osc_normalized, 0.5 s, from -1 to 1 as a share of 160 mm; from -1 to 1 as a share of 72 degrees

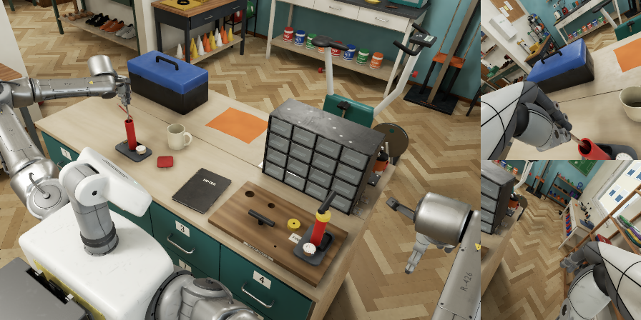R 462 -578 363, 0 0 -100, 93 -36 0, 104, tips 9 -10 133, 25 112 135, 7 113 135, -11 113 131. L 632 572 256, 4 3 -100, -88 -47 -5, 0, tips 18 -45 134, 26 -57 136, 7 -54 135, -11 -44 65. Base. Camera -200 -466 1026, 67 39 -64, 54 -84 6

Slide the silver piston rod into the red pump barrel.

[0.000, 0.000, 0.000, 0.000, 0.000, 0.000, -1.00, 0.000, 0.000, 0.000, 0.000, 0.000, 0.000, 0.000, 0.000, 0.000, 0.000, 0.000, 0.000, 0.000, 0.000, -0.367, 0.000, 0.000, 0.000, 1.00, 0.000, 0.000, 0.000, 0.000, 0.000, 0.000, 0.000, 0.000, 0.000, 0.000, 0.000, 0.000, 0.000, 0.000, 0.000]
